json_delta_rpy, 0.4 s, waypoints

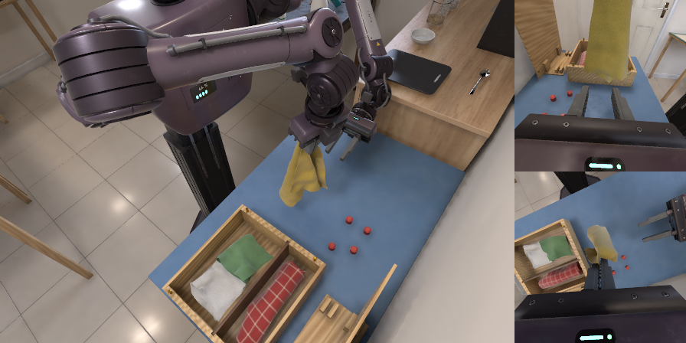R 369 64 366, -21 4 -98, 19 98 0, 2. L 349 205 201, 9 -94 -32, -100 -10 0, 37. Base. Camera 651 -292 901, -48 34 -80, 69 72 -10

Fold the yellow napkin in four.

{"right": {"position": {"x": 2.5, "y": -0.3, "z": -0.3}, "rotation": {"roll": 0.0, "pitch": -0.1, "yaw": 12.8}, "grip": 0.00}, "left": {"position": {"x": -1.1, "y": -3.5, "z": -2.3}, "rotation": {"roll": -0.5, "pitch": -0.1, "yaw": 0.0}}}
